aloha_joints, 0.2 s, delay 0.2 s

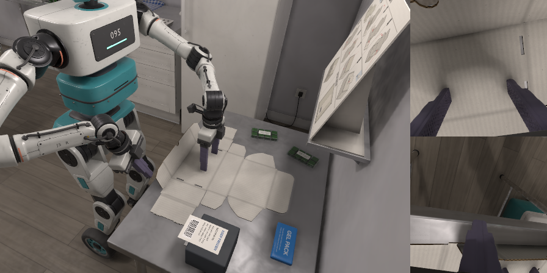R joints 45 70 -70 132 63 -60 53, 359 -186 38, 22 34 -91, -19 93 30, 0. L joints 66 4 -75 67 62 -91 59, 507 -2 15, 1 0 -100, 0 100 0, 90. Torso joints 394. Base. Camera 770 -697 741, -29 71 -64, 91 42 5
[1.144, 0.075, -1.308, 1.162, 1.086, -1.592, 1.027, 0.70, 0.794, 1.215, -1.215, 2.306, 1.095, -1.046, 0.919, 0.00, 0.394, 0.000, 0.000, 0.000]

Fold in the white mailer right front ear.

[1.127, 0.074, -1.318, 1.147, 1.083, -1.574, 1.017, 0.70, 0.864, 1.122, -1.202, 2.049, 1.321, -0.999, 0.828, 0.00, 0.394, 0.000, 0.000, 0.000]
